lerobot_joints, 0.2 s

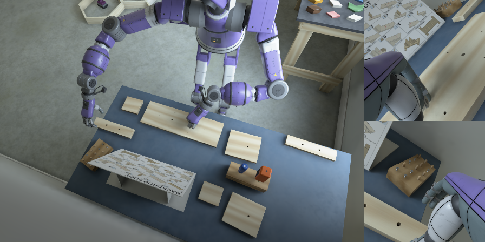R joints 76 73 -62 66 91 -38 -4, 538 -540 86, 1 7 -100, 99 -13 0, 68, tips 15 5 124, 21 88 126, 4 89 125, -12 89 122. L joints 69 30 -81 113 6 -59 58, 445 -47 29, 18 -12 -98, -81 54 -22, 0, tips 21 -44 81, 17 -48 125, 6 -44 75, -10 -40 66. Torso joints 420. Base. Camera 927 108 1194, -38 -17 -91, -24 97 -8
{"right_j1.pos": 75.8, "right_j2.pos": 73.2, "right_j3.pos": -61.9, "right_j4.pos": 66.5, "right_j5.pos": 91.5, "right_j6.pos": -38.3, "right_j7.pos": -4.3, "right_grip.pos": 71, "right_thumb_x.pos": 14.6, "right_thumb_y.pos": 5.0, "right_thumb_z.pos": 124.5, "right_index_x.pos": 21.0, "right_index_y.pos": 88.1, "right_index_z.pos": 125.6, "right_middle_x.pos": 3.6, "right_middle_y.pos": 88.6, "right_middle_z.pos": 125.2, "right_ring_x.pos": -12.1, "right_ring_y.pos": 88.8, "right_ring_z.pos": 122.0, "left_j1.pos": 68.9, "left_j2.pos": 30.2, "left_j3.pos": -81.3, "left_j4.pos": 113.4, "left_j5.pos": 5.8, "left_j6.pos": -58.7, "left_j7.pos": 57.7, "left_grip.pos": 0, "left_thumb_x.pos": 21.3, "left_thumb_y.pos": -44.4, "left_thumb_z.pos": 80.6, "left_index_x.pos": 17.2, "left_index_y.pos": -47.8, "left_index_z.pos": 124.5, "left_middle_x.pos": 5.9, "left_middle_y.pos": -43.7, "left_middle_z.pos": 74.7, "left_ring_x.pos": -10.1, "left_ring_y.pos": -39.9, "left_ring_z.pos": 66.4, "t1.pos": 420.1, "forward.pos": 0.0, "left.pos": 0.0, "turn_left.pos": 0.0}

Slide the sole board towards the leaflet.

{"right_j1.pos": 75.8, "right_j2.pos": 73.3, "right_j3.pos": -61.9, "right_j4.pos": 66.4, "right_j5.pos": 91.6, "right_j6.pos": -38.4, "right_j7.pos": -4.4, "right_grip.pos": 71, "right_thumb_x.pos": 14.4, "right_thumb_y.pos": 4.6, "right_thumb_z.pos": 124.4, "right_index_x.pos": 20.9, "right_index_y.pos": 88.8, "right_index_z.pos": 125.5, "right_middle_x.pos": 3.6, "right_middle_y.pos": 88.5, "right_middle_z.pos": 125.3, "right_ring_x.pos": -12.1, "right_ring_y.pos": 88.7, "right_ring_z.pos": 122.0, "left_j1.pos": 69.9, "left_j2.pos": 29.4, "left_j3.pos": -82.3, "left_j4.pos": 112.6, "left_j5.pos": 6.0, "left_j6.pos": -59.0, "left_j7.pos": 58.4, "left_grip.pos": 0, "left_thumb_x.pos": 21.3, "left_thumb_y.pos": -44.5, "left_thumb_z.pos": 80.8, "left_index_x.pos": 17.2, "left_index_y.pos": -46.4, "left_index_z.pos": 124.4, "left_middle_x.pos": 5.9, "left_middle_y.pos": -43.3, "left_middle_z.pos": 75.0, "left_ring_x.pos": -10.1, "left_ring_y.pos": -39.9, "left_ring_z.pos": 66.3, "t1.pos": 419.5, "forward.pos": -0.2, "left.pos": -0.1, "turn_left.pos": 0.0}
